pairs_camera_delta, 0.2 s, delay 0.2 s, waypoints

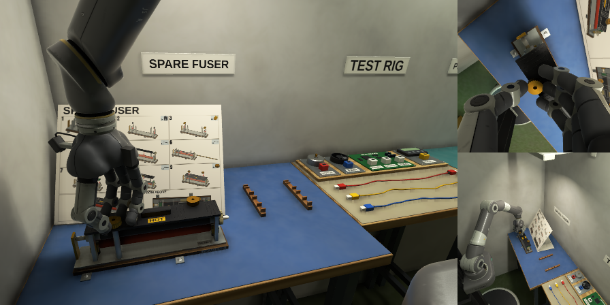R -223 123 517, -4 92 39, 31 -36 88, 23, tips 0 -22 175, 30 15 177, 0 24 178, -30 16 177. Camera 440, 3 -92 -39

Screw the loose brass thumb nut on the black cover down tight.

position x=-1 y=-1 z=+3 rotation rx=-1.9 ry=+49.0 rz=+21.0 grip=-15 thumb thumb_x=+0 thumb_y=+6 thumb_z=-2 index index_x=+0 index_y=-1 index_z=+0 middle middle_x=+0 middle_y=-6 middle_z=-2 ring ring_x=+0 ring_y=+0 ring_z=+0
